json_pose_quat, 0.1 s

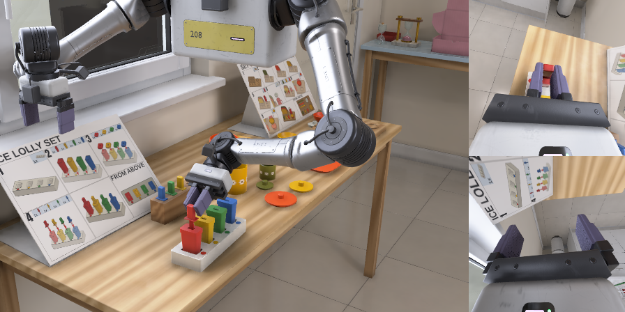R 512 -188 336, 0 0 -100, 0 100 0, 94. L 379 106 144, 87 -1 -50, -2 -100 0, 17. Base. Camera 1361 731 747, -82 -44 -38, -48 88 1
{"right": {"position": [0.512, -0.188, 0.336], "rotation": [0.000, 0.000, 1.000, 0.000], "gripper": 0.094}, "left": {"position": [0.379, 0.106, 0.144], "rotation": [0.002, 0.865, -0.009, 0.501], "gripper": 0.017}, "base": [0.000, 0.000, 0.000]}

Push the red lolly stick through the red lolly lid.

{"left": {"position": [0.379, 0.106, 0.124], "rotation": [0.003, 0.865, -0.009, 0.501], "gripper": 0.000}}
